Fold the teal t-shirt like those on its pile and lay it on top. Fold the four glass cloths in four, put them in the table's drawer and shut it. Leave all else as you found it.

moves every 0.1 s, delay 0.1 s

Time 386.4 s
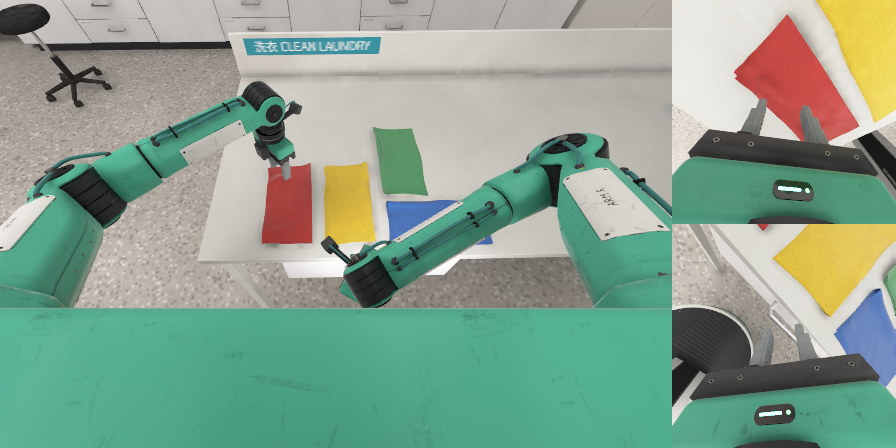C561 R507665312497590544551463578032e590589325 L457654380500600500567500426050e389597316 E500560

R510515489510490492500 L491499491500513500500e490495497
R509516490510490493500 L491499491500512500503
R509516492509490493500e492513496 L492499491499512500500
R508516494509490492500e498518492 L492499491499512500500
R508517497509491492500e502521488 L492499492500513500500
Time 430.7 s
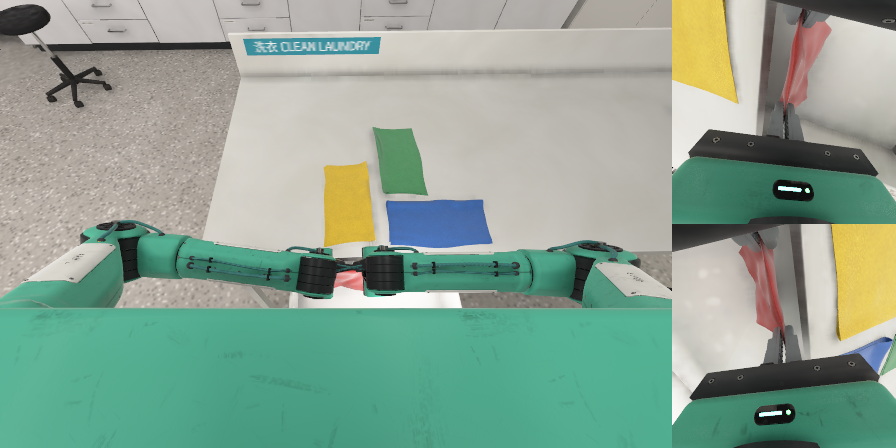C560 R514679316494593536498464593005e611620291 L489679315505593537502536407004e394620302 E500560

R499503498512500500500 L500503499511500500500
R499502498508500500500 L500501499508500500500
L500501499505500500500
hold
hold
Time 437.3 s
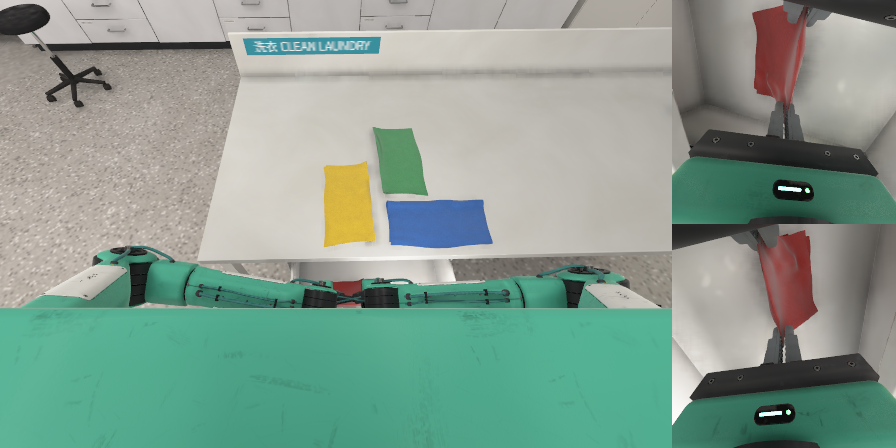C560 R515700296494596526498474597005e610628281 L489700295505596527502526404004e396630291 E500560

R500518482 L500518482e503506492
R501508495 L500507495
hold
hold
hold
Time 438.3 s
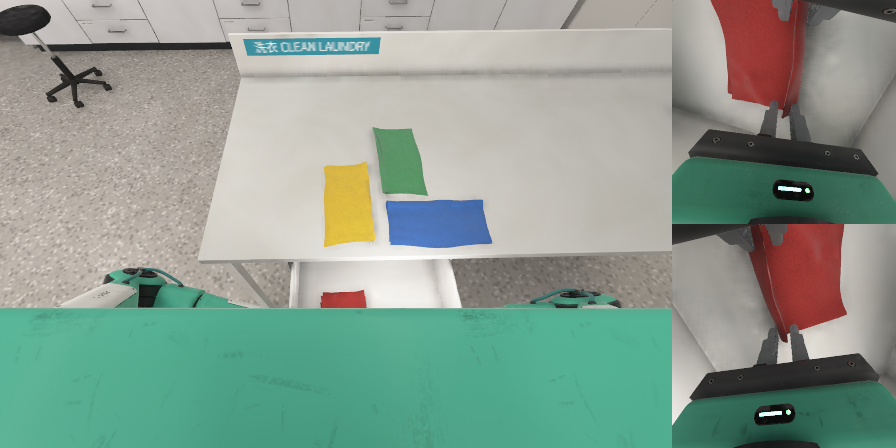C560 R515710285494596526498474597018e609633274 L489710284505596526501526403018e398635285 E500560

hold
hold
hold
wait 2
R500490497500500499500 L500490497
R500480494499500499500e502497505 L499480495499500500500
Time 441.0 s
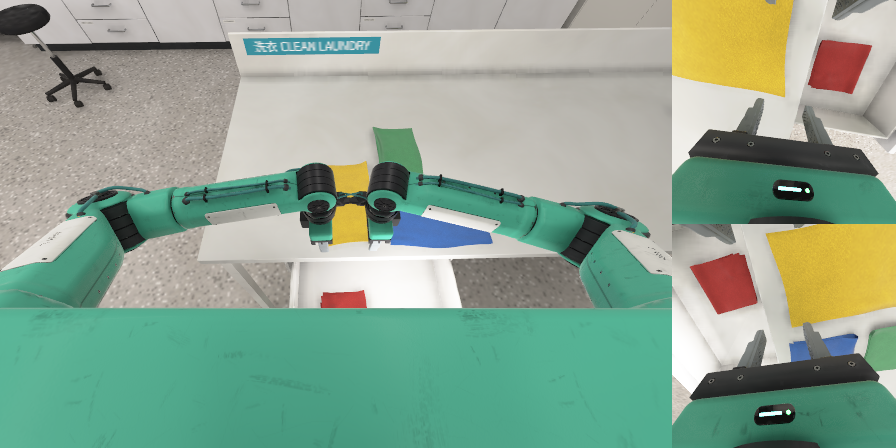C560 R517660333497600503498497600056e608609304 L489659333504600503502503400058e395609312 E500560

R500498536498500499500 L501497536498500500500
R500499536498501499500 L501499535498500500500
R500501536 L500502534499500501500
R500504536 L500505534500500501503e513491510
R500508535501500499500 L500508533501500501500
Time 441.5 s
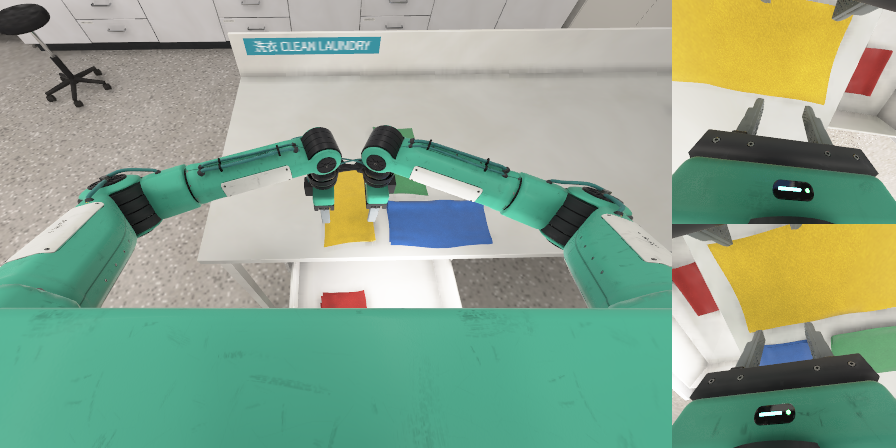C561 R517660354499600499499501600060e602606311 L489660353502600499502499400058e401605317 E500560

R500510534501500498500 L499510531501500502500
R500509526 L499509524
R500507517 L500506516
R500503507 L501502507
R500500501
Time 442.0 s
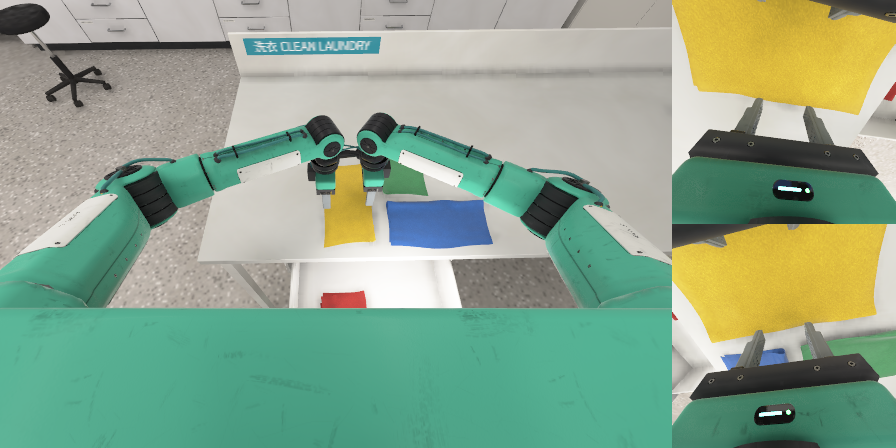C561 R517665368500600499499501600060e594605315 L489665366500600499502499400061e408603320 E500560

hold
R500499499
R500500499 L499500499
R500503499 L500503500
R500507499 L500507501
R499511500500499500500 L501511503
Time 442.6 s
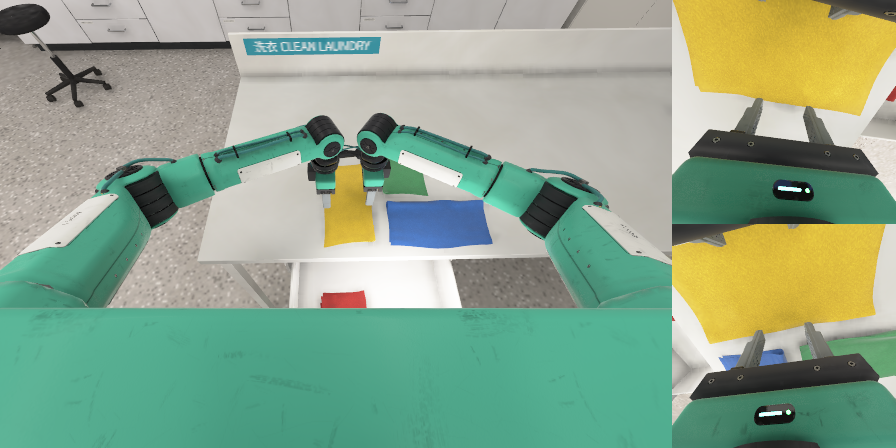C561 R517666368500600500499500600060e594605315 L489665367500600500502500400061e408603320 E500560

R499513500 L502513503501500500500
R499510500 L501511502
R500507500 L500507501
L500503500
hold
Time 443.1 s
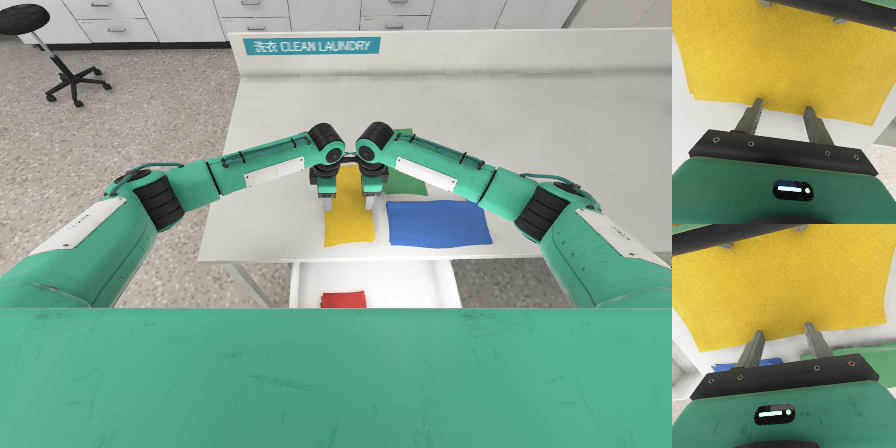C561 R517672369500600500498500600060e592607314 L490671369500600500502500400061e411605320 E500560

hold
hold
R499500499 L500500500
R499501499 L500501500
R500502499 L500502499
R500503499 L500502498
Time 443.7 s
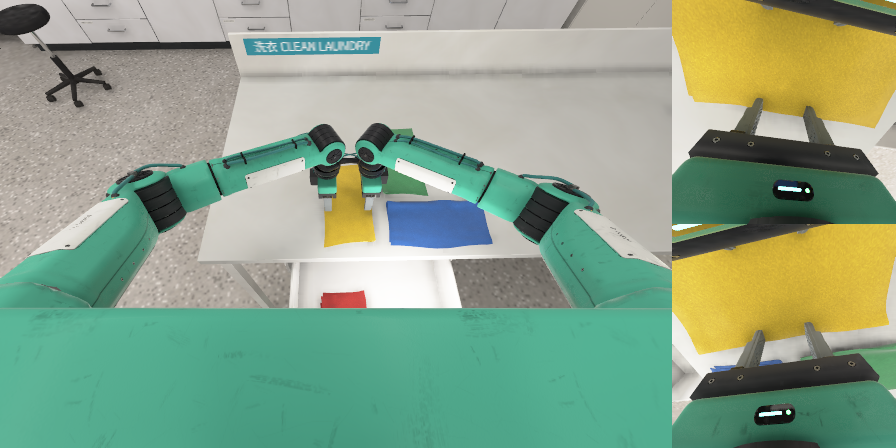C561 R517673369500600500498500600060e592607314 L490672369500600500502500400061e411606320 E500560

R500503499 L500503499500500500497
R500503499
hold
R500503499
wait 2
R500503499500500500495 L499503499500500500496
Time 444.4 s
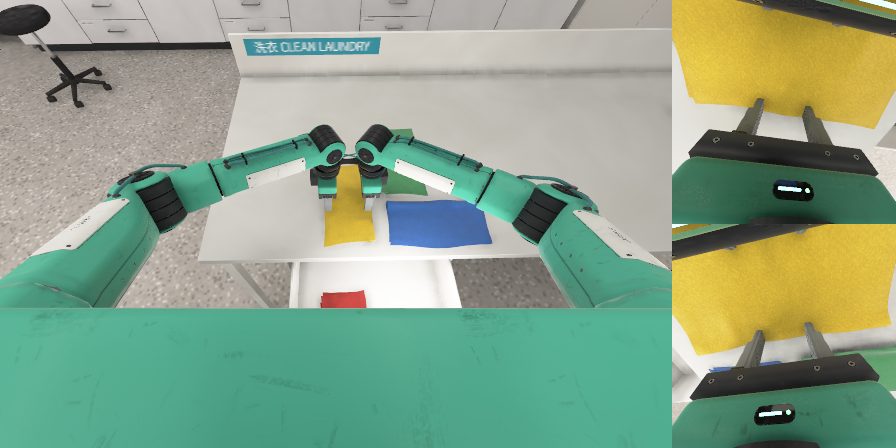C560 R517674370500600500498500600060e592608315 L490673369500600500502500400058e411606320 E500560

hold
L499502499
hold
R501502499500500500494 L499503499500500500494
hold
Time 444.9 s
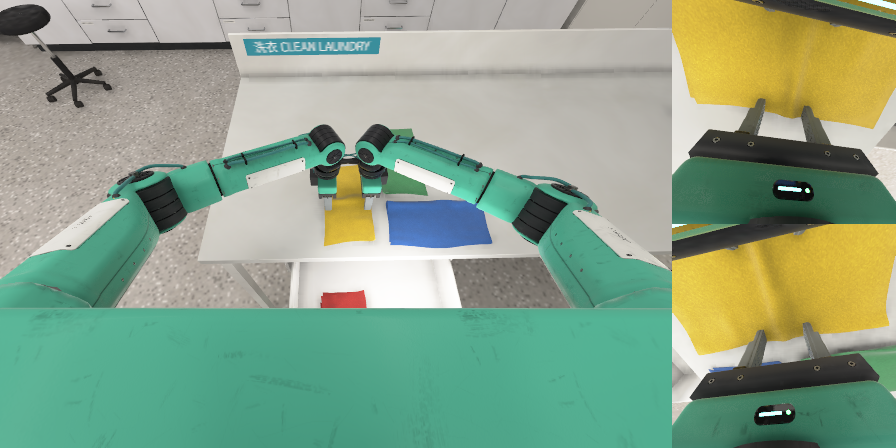C560 R516674370500600500498500600055e592608315 L490673369500600500502500400054e411606320 E500560

hold
R501503499 L499502499
R501503499500500499494 L499502499500500501494
hold
L499503499
hold
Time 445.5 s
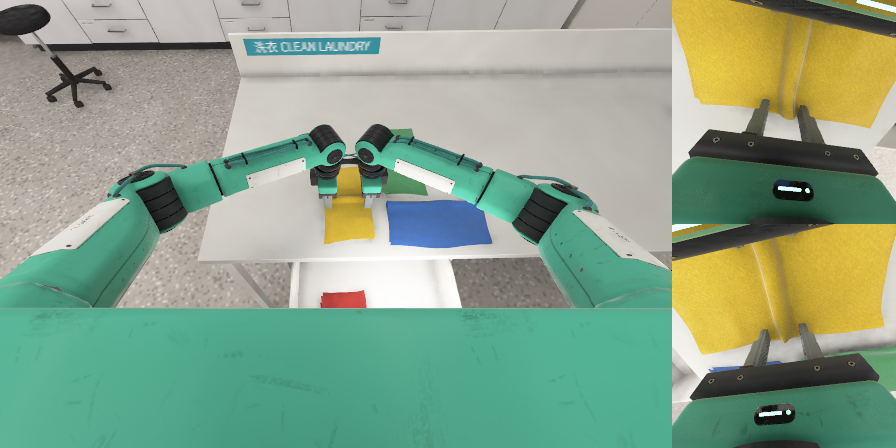C560 R517674370500600500498500600043e592608315 L490673369500600500502500400043e411606320 E500560

R500503499500500500494 L499503499500500500495
hold
hold
hold
R501502499500500500494 L499502499500500500494
hold
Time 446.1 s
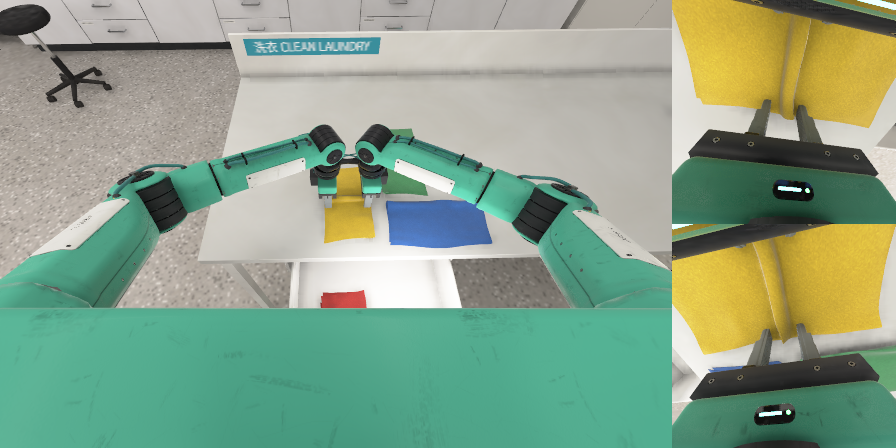C560 R516674370500600500497500600032e592608315 L490673369500600500502500400032e411606320 E500560

R501503499 L499503499
hold
R501503499500501499495 L499503499500500500494
hold
hold
hold
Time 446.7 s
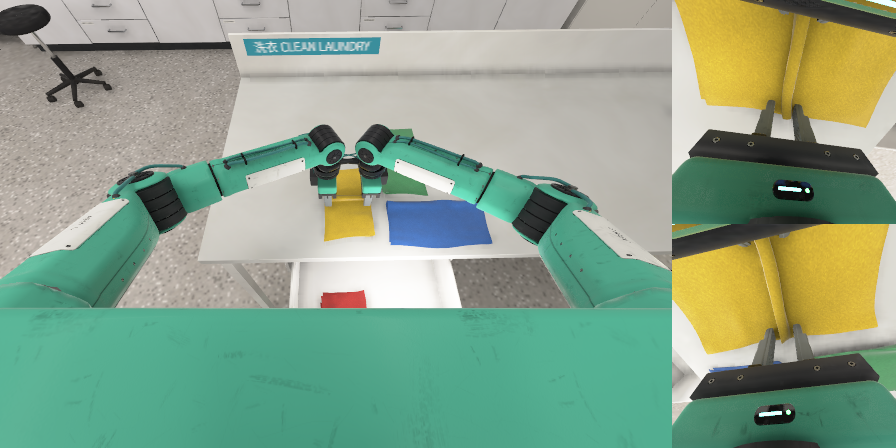C560 R517674370500600500498500600027e592608315 L490673369501600500502500400027e411606320 E500560

R500503499500500500494 L499503499500500501494
hold
hold
L499502499
R501503499500500500493 L499502499500500500494
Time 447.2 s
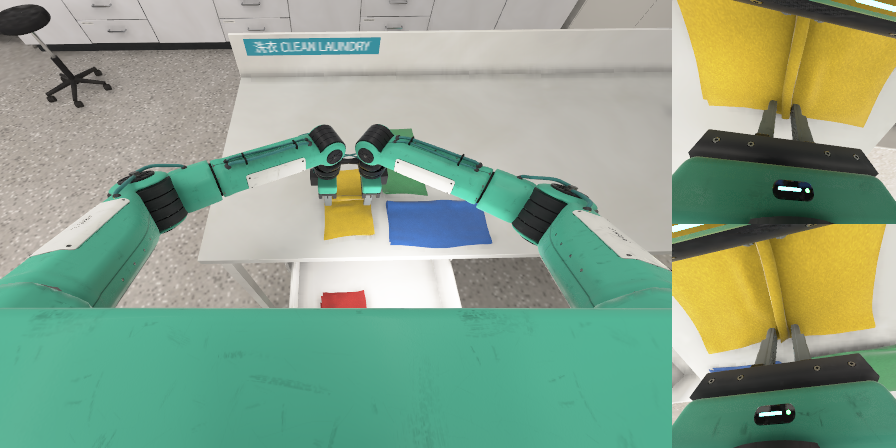C560 R516674370500600500498500600022e592608315 L490673369500600500502500400022e411606320 E500560

L499503499
hold
hold
R501503499500500499494 L499503499500500500494
hold
hold
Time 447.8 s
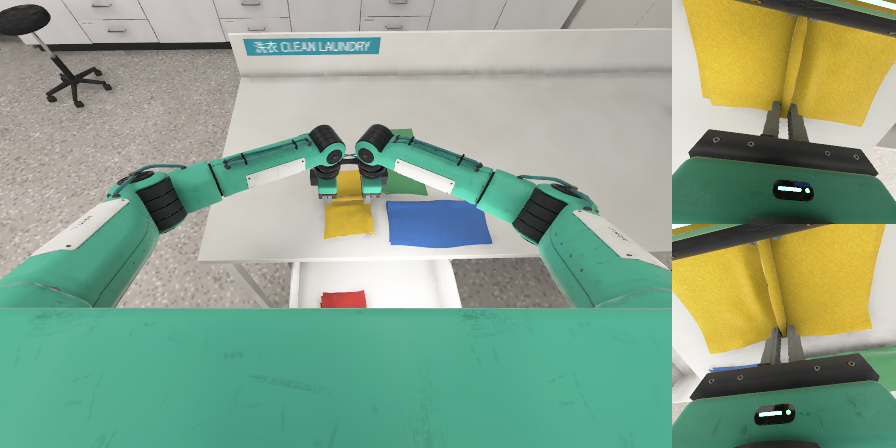C560 R516674370500600500498500600011e592608315 L490673369500600500502500400012e411606320 E500560

hold
R501503499500500500496 L499502499500500500495
R501503499500500500504
L499503499
hold
R501503498500500499490 L499503499500500501495
hold
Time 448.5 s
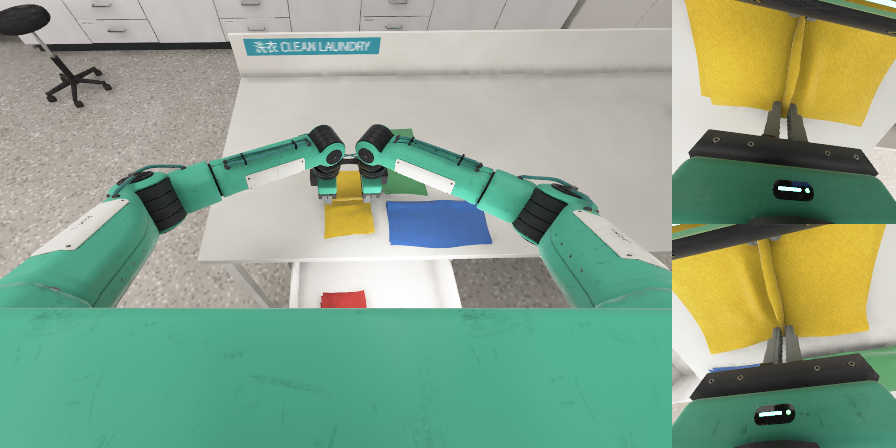C560 R516674370500600500498500600006e592608315 L490673369501600500502500400011e411606320 E500560

R501503499
L499502500
hold
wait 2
R501495499500501500500 L499495499500500499500
R501486499500501501500 L499486499
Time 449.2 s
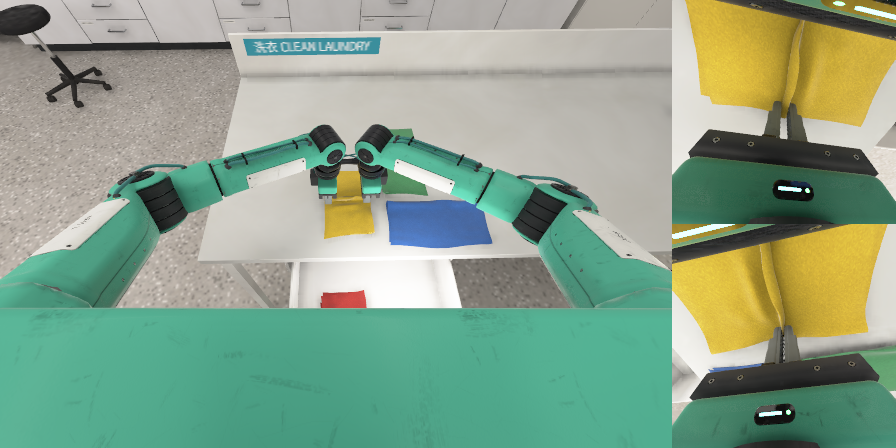C560 R516673369500600500497500600003e592608315 L490673369500600500502500400010e411606320 E500560

R501475500500501502500 L499476499500500499500
R500468499500500502500 L499469498500500498500
R500464498500500502500 L499465497
R501463497 L499463498500500499500
R501464497499500501500 L500464497500500499500
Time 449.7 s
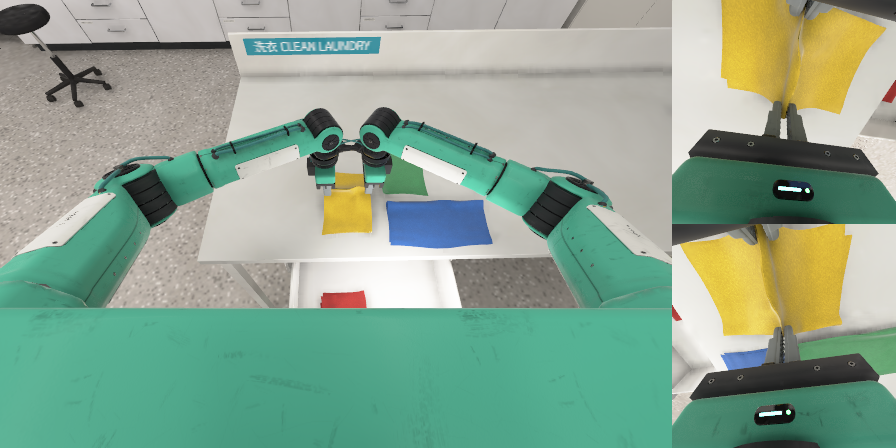C561 R517660369497600500498500600003e596604315 L490660368503600500502500400010e407602321 E500560

R500465496499500501500 L500465496500500499500
R500472493 L499472493500500499500
R500478490 L499478490500500499500
R499483483500500500500 L498483483
R498487475 L498486475e491497499
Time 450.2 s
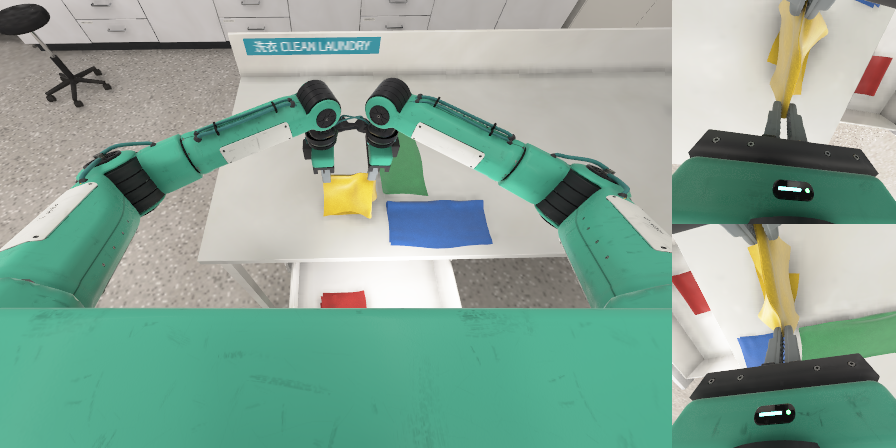C561 R517643366495600500499500600003e599598317 L490643365505600501502501400010e404597323 E500560

R498489467 L498489467e489499497
R498491462 L498491463
R498494462500500500500e509502493 L498494461
R498497463e508503493 L498497462
R498499463500500500500e506505493 L498500463500500500500
